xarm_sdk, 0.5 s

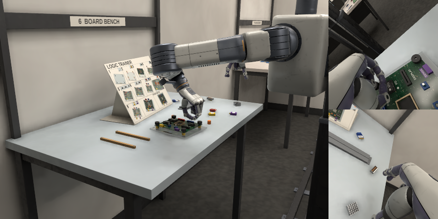R 472 -310 163, 0 0 -100, 100 0 0, 96, tips 16 -10 124, 23 106 124, 6 101 126, -10 42 63, -22 40 57. L 400 191 44, -2 0 -100, 100 4 -2, 0, tips 17 -39 105, 20 -51 107, 7 -44 67, -10 -42 59, -21 -41 54. Base. Camera -324 1189 433, 64 -72 -27, -75 -66 0
right.set_servo_cartesian([471.9, -309.7, 163.2, -180.0, -0.2, 90.1])
right.set_gripper_position(850)
right.move_thumb(15.7, -9.8, 123.8)
right.move_index(23.3, 105.9, 124.2)
right.move_middle(6.4, 101.4, 126.2)
right.move_ring(-10.1, 42.2, 63.2)
right.move_little(-21.6, 40.4, 57.3)
left.set_servo_cartesian([399.9, 191.1, 44.4, -178.6, 0.0, 92.4])
left.set_gripper_position(0)
left.move_thumb(17.2, -38.7, 105.3)
left.move_index(20.4, -51.0, 107.2)
left.move_middle(6.9, -43.9, 66.5)
left.move_ring(-9.8, -41.7, 59.0)
left.move_little(-21.5, -40.7, 53.5)
base.move(0.0, 0.0, 0.0)

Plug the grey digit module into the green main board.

right.set_servo_cartesian([474.7, -298.2, 149.8, -180.0, -0.2, 87.2])
right.set_gripper_position(689)
right.move_thumb(15.0, 2.0, 124.3)
right.move_index(23.8, 92.1, 125.2)
right.move_middle(6.4, 92.1, 125.6)
right.move_ring(-10.1, 40.0, 66.3)
right.move_little(-20.6, 39.4, 59.6)
left.set_servo_cartesian([401.4, 193.2, 60.8, -178.5, 0.1, 95.7])
left.move_thumb(17.4, -40.2, 104.6)
left.move_index(20.4, -50.1, 106.7)
left.move_middle(6.9, -43.6, 67.7)
left.move_ring(-9.8, -41.3, 59.5)
left.move_little(-21.3, -40.4, 54.1)
